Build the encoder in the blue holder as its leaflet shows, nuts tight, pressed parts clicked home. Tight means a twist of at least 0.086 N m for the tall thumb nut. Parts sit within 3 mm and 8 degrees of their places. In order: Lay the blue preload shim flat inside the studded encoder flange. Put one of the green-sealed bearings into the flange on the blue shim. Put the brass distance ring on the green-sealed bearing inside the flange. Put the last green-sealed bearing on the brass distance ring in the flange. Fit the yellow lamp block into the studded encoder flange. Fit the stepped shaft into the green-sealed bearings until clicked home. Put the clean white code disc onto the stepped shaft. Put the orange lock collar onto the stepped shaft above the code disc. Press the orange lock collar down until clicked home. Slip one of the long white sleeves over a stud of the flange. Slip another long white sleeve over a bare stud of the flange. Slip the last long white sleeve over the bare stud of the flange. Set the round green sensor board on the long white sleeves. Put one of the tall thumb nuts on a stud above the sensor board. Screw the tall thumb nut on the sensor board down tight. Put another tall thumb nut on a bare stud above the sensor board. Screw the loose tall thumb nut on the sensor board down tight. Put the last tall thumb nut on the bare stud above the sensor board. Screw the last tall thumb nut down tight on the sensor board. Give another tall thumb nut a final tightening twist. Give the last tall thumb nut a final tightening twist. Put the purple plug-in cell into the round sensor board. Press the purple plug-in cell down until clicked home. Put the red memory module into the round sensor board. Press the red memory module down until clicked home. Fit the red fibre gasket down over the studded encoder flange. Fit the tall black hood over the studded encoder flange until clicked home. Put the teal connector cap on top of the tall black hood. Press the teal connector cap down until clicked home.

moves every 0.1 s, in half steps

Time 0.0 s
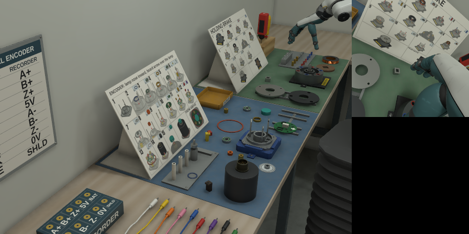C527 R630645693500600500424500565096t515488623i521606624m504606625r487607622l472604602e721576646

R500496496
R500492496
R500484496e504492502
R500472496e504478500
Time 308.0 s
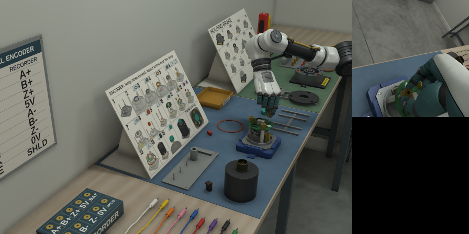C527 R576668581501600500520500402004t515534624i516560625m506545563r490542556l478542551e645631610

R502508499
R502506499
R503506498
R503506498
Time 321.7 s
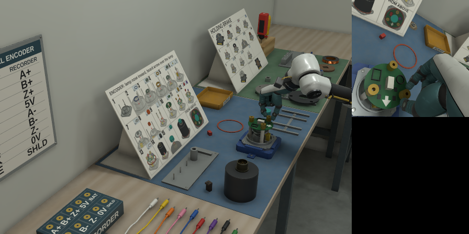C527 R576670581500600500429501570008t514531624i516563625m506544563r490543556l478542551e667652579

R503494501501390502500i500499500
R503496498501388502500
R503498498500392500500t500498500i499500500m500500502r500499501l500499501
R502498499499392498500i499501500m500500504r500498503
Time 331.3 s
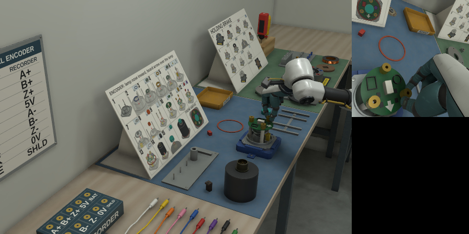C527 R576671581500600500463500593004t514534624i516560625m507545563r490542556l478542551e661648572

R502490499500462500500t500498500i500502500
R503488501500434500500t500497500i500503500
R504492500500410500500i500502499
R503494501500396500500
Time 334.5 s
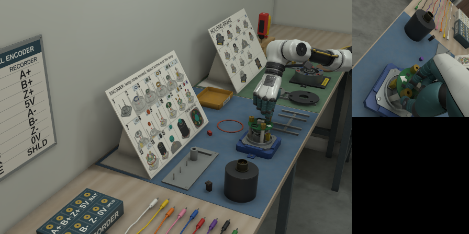C527 R576671581501600500445501416003t515534624i516560626m507544569r491540561l479540555e663637622

R503496501501606502500m500500497r499500497l500500498
R504496500501606502500
R504496500501606502500m500500497r500501498l500501498
R503496498501606502500
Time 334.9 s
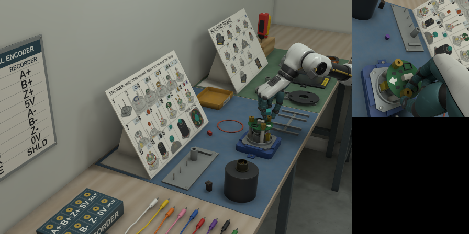C527 R576671581501600499406501467003t516534624i516560626m507544566r490540558l479540553e672648611

R503496498503610501500
R504496500503616501500m500501498r500501499l500501499
R503496498502618499500
R503496498502618499500
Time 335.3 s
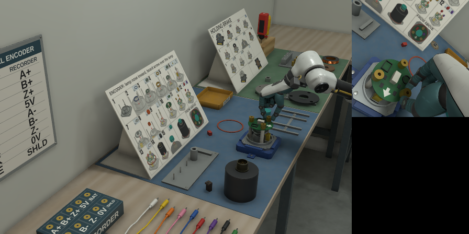C527 R576671581500600499416501554004t516534624i516560626m507545563r490542557l478541551e670653584

R503496498502604499500t500515495r500501499
R503496498503588501500
R503494498503554501500
hold
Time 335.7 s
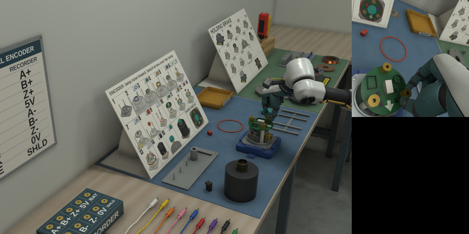C527 R576671581500600500462500593004t515534624i516559626m507545563r490542556l478541551e662648572

hold
hold
R502494499500496500500t500508498i501491497
R502492499500490500500t499500500i500499500
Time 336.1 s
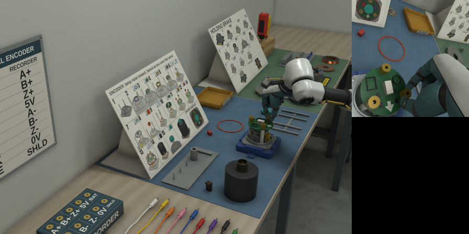C527 R576671581500600500463500593004t515533624i516560626m507545563r490542556l478541551e661648572

R503490501500464500500t500498500i500502500
R504488500500434500500t500496500i500504500
R504492500500410500500
R503494501500396500500
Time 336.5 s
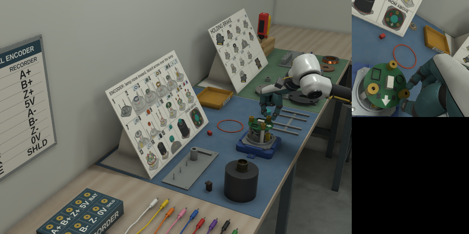C527 R577670581500600500435500576009t515530624i516563626m507545563r490542556l478541551e668652579

R500496500500390500500i499502500m500498503r500500503l500500502
R500496500500390500500m500499504r500499504l500499503
R501498497497392499500m500499507r500497504l501498506
R502498496497392499500m500500506r500499505
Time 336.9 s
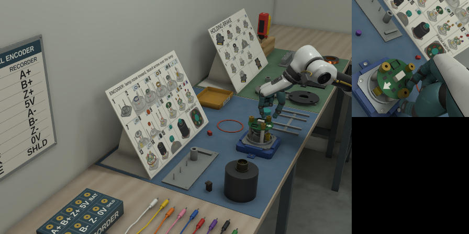C527 R576670582500600501400500499011t515529624i515566626m507544567r490541560l478540554e672651602

R502496496497396499500m499500503l500500503
R502496499497394499500m499500502r500501503l500500502
R500496500497396499500m500500502r500500502l500500502
R499496498497396499500m500500502r500500502
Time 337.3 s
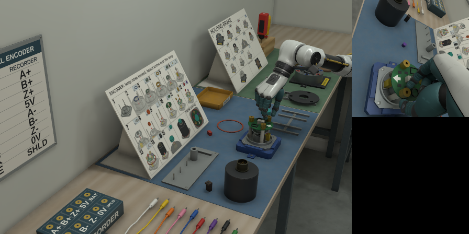C527 R577670581500600501428501431011t515529624i515566626m506543571r490541564l478539558e666640622

R499496498499396498500m500500502
R499498498499396498500m500500502r500500501
R501500497497402499500
R501502497497412499500
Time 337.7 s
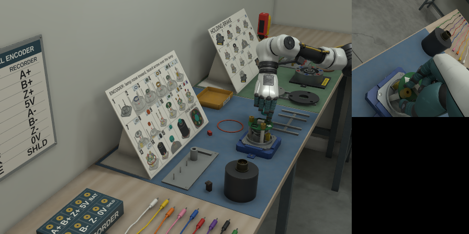C527 R576671581500600501484501401011t515529624i515566626m506543573r490541565l478539559e652634616

R502502496500440500500
R502498496500472500500
hold
hold
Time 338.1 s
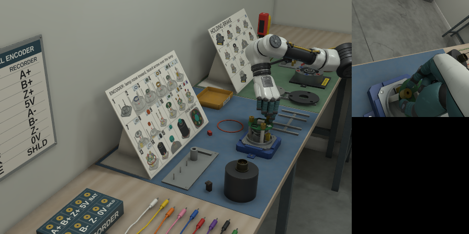C527 R576671581500600500520500402011t515529624i515566626m507543574r490541566l479539559e646632609

hold
Rt500505500i501493500
hold
R503496498501502502500i501494499
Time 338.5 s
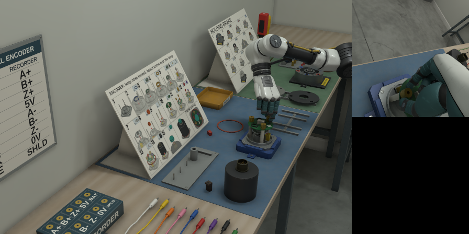C527 R576671581500600500519500402006t515532624i515562626m507543574r490541566l479539559e646632609

R503496501501508502500t500500499
R504498502500520500500t500507498i501490497m500500499
R503496501500536500500t501513496i502484495m500500497r500500497l500500497
R503496501500560500500t502516495i504480493l501500497
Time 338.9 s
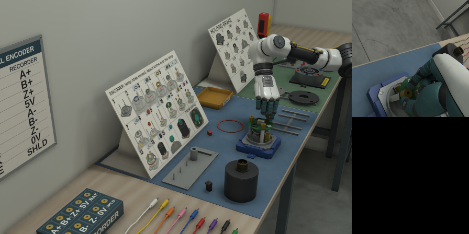C527 R576671581500600500506500400004t515533624i515560626m507543573r490541565l478539559e649633613

R504496502500580500500i503481493m500500497
R504496502501596502500m500500497r500500497l501501498
R504496502501602502500m500500497l500500498
R503496501501606502500t503515495m500500497r500500497l500500498
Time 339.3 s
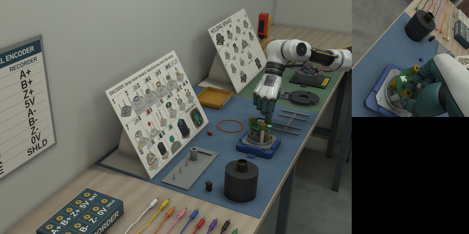C527 R576671581500600501446501416003t514534624i515560626m507543569r490541561l479540555e663637623

R503498501501608502500m500500497r500500497l500500498
R503496501501608502500
R504496500501608502500m500500497r499501497l500501498
R504496500501606502500
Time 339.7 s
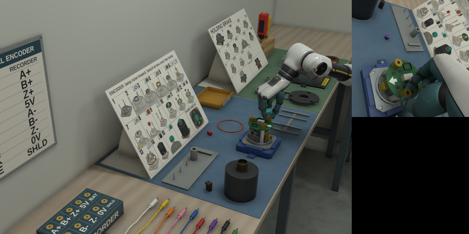C527 R576671581500600500403500476003t515534624i515560626m507544566r490541558l479540553e672648610

R504496500500610500500
R504496500502614499500m500501498r500501499l500501499
R503496498502618499500
R503496498503616498500
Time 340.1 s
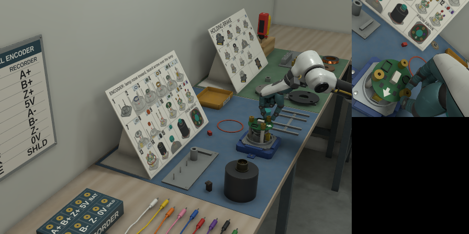C527 R576671581500600499411500545003t516534624i515560626m507544564r490542557l478541552e670653584

R503496498502606499500
R503496498503590501500
R503496498503552501500
hold
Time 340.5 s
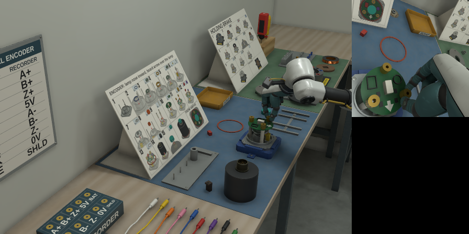C527 R576671581500600500462500593004t514533624i516559626m507545563r490542556l478542551e662648572

hold
R504496500500500500500
hold
hold
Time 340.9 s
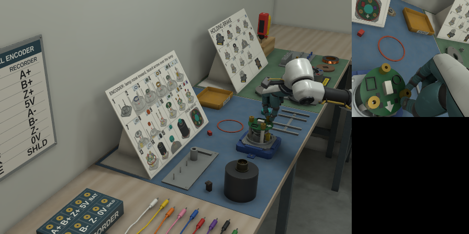C527 R576671581500600500463499593004t514533624i516559626m507545563r490542556l478542551e661648572

hold
hold
hold
hold
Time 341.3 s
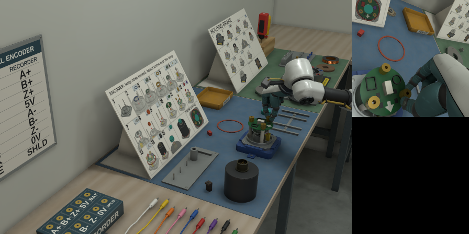C527 R576671581500600501463499593004t515533624i516559626m507545563r490542556l478542551e661648572

hold
Rt502509497i502490497
Rt500501500i500499500
Rt500498500i500502500
Rt500496500i499504500
hold
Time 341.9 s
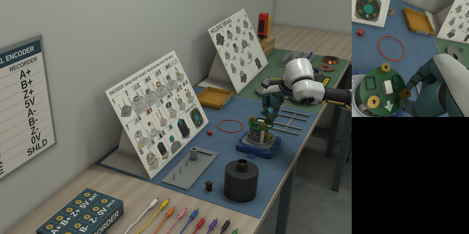C527 R577671581500600500463499593009t514530624i515562626m507545563r490542556l478542551e661648572

R502496499
Ri500502499m500500503r500499504l500499501
Rm500500505l501497503
R502490499i500501500m500497506r500497504l501498505
